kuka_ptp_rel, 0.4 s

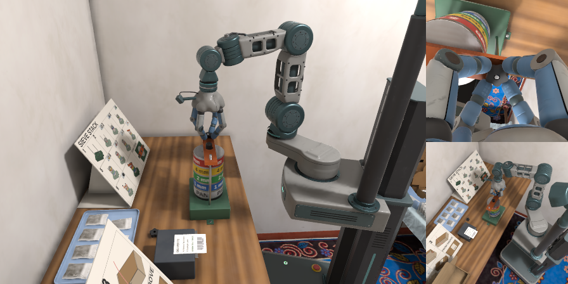R joints 36 -61 -7 115 0 72 133, 456 24 1055, 0 0 -100, -31 -95 0, 27, tips 0 -23 157, 23 0 156, 0 23 157, -23 0 157. Torso joints 591. Base. Camera 264 956 1529, 16 -87 -47, -98 -19 2

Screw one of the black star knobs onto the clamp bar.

PTP_REL {A1 -0.05, A2 0.01, A3 0.06, A4 -0.04, A5 0.04, A6 0.01, A7 0.00}
GRIP(47.1)
SET_thumb({thumb_x 0.0, thumb_y -9.5, thumb_z 0.4})
SET_index({index_x 9.1, index_y 0.0, index_z 0.5})
SET_middle({middle_x 0.0, middle_y 9.1, middle_z 0.6})
SET_ring({ring_x -9.4, ring_y 0.0, ring_z 0.0})
